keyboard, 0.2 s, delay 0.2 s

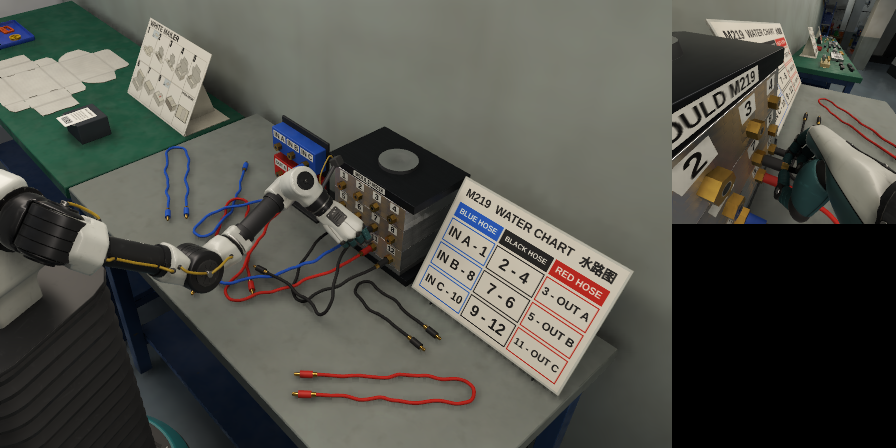R 73 1047 1221, 38 86 33, 65 0 -76, 0, tips 17 37 106, 18 57 108, 7 45 63, -10 43 56, -22 42 51. Base. Camera 2010, 1 64 77, 100 -1 0

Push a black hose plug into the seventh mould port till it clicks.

> w1
